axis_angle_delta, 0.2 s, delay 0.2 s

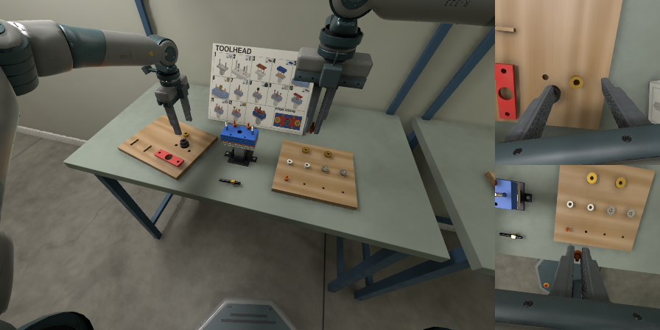R 529 -145 1091, -1 0 -100, -24 -97 0, 11. L 739 268 924, 0 0 -100, 97 -23 -1, 76. Base. Head 2 49. Camera 134 2 1399, 65 2 -76, 3 -100 0

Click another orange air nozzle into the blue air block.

right position: 4.2 9.0 4.7; rotation: -0.39 -0.80 0.45 0.1; gripper: 0.0
left position: 0.0 0.0 0.0
base: 0.0 0.0 0.0
